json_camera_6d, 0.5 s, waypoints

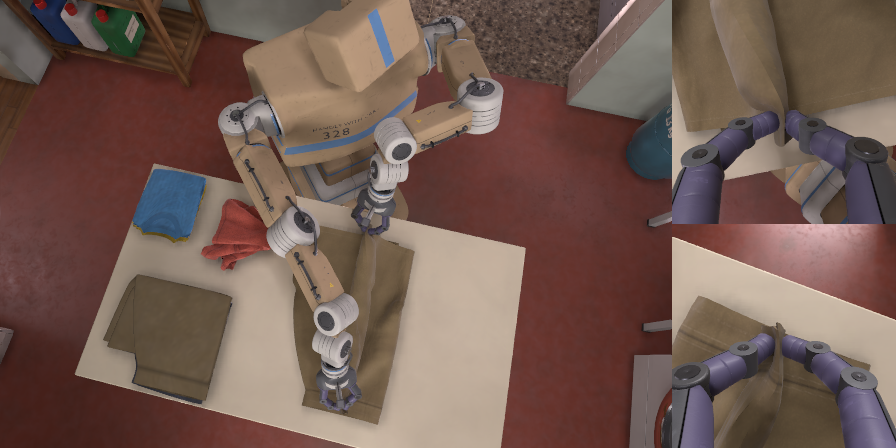R 9 443 1107, 7 81 59, -99 11 -3, 2, tips 0 -15 145, 0 4 145. L 80 12 1169, -14 56 82, -92 -39 11, 0, tips 0 6 144, 0 -11 146. Base. Camera 1263, 0 -27 -96
{"right": {"position": [0.009, 0.443, 1.107], "rotation": [0.089, 0.580, -0.810, -0.994, 0.107, -0.033], "gripper": 0.002, "thumb": [0.000, -0.015, 0.145], "index": [0.000, 0.004, 0.145]}, "left": {"position": [0.080, 0.012, 1.169], "rotation": [-0.374, 0.734, -0.568, -0.917, -0.385, 0.105], "gripper": 0.000, "thumb": [0.000, 0.006, 0.144], "index": [0.000, -0.011, 0.146]}, "base": [0.000, 0.000, 0.000]}

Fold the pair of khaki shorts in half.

{"right": {"position": [0.012, 0.444, 1.108], "rotation": [0.091, 0.580, -0.809, -0.994, 0.106, -0.035], "gripper": 0.000, "thumb": [0.000, 0.013, 0.129], "index": [0.000, -0.033, 0.117]}, "left": {"position": [0.084, 0.013, 1.169], "rotation": [-0.373, 0.733, -0.569, -0.917, -0.386, 0.103], "gripper": 0.000, "thumb": [0.000, -0.020, 0.128], "index": [0.000, 0.030, 0.118]}, "base": [-0.013, -0.015, 0.000]}
